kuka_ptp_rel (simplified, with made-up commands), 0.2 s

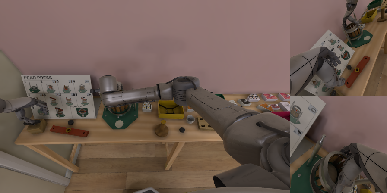R joints 62 20 -78 85 28 -84 96, 696 17 994, -1 -2 -100, 97 -25 0, 104, tips 8 -20 128, 25 118 131, 6 119 132, -11 117 130. L joints 53 84 -73 108 93 -31 -13, 607 402 1057, 0 0 -100, -72 70 0, 48, tips 13 -18 134, 24 -83 136, 6 -83 135, -11 -84 131. Torso joints 901. Base. Head -15 48. Camera 133 -17 1598, 64 -18 -75, -26 -97 0

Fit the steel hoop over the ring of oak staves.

R: PTP_REL {A1 -0.27, A2 -0.25, A3 -0.17, A4 -0.58, A5 -0.29, A6 0.45, A7 0.01}
L: GRIP(48.4)
